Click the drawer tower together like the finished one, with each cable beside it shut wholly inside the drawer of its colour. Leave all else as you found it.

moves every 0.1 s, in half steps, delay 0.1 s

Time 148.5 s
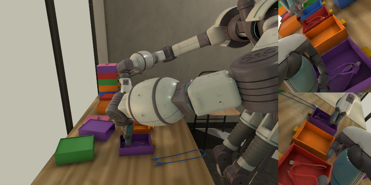C518 R481601507500600499496499400029t524524633i525592635m509554593e556538614 L485617434500600500506500400000t524455633i528435636m509445581e567524346

Lt500513501m500500506
Li499491500m500501506
Lt500503500
hold
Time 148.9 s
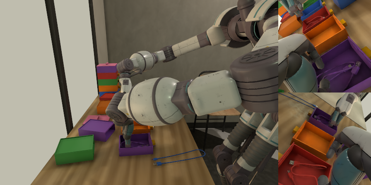C518 R481601507500600499496499400029t524524633i525592635m509554593e556538614 L485617434500600500506500400016t524468634i525416636m509446590e567524346

hold
hold
hold
hold
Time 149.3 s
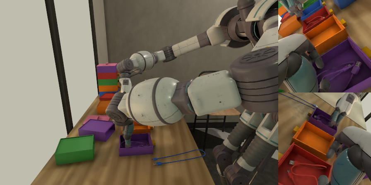C518 R481601507500600499496499400029t524524633i525592635m509554593e556538614 L485617434500600500506500400017t524469634i525415636m509446593e567524346

hold
hold
hold
hold
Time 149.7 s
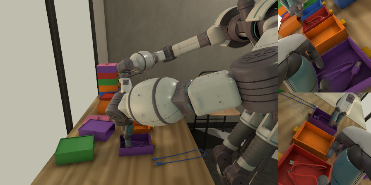C518 R481601507500600499496499400029t524524633i525592635m509554593e556538614 L485617434500600500506500400017t524469634i525415636m509446593e567524346

hold
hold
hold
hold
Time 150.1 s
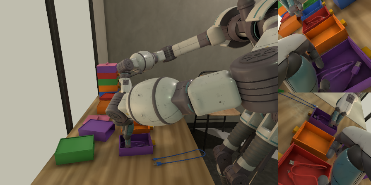C518 R481601507500600499496499400029t524524633i525592635m509554593e556538614 L485617434500600500506500400017t524469634i525415636m509446593e567524346

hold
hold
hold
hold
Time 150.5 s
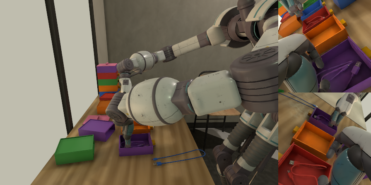C518 R481601507500600499496499400029t524524633i525592635m509554593e556538614 L485617434500600500506500400017t524469634i525415636m509446593e567524346

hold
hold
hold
R517500474500498500500 L500486500t500502500i500498500
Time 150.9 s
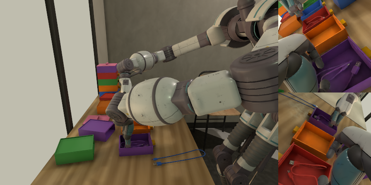C518 R481601507500600499496499400029t524524633i525592635m509554593e556538614 L485617434500600500506500400017t524469634i525415636m509446593e567524346

R537502447500494500500 L500468500t500504500i499496500
R552502425500492500500 L498450499
R557502418502492501500 L501444498t500501500i500499500e503472491
R561502413500492500500 L500442500t501503500i500497500e503470491
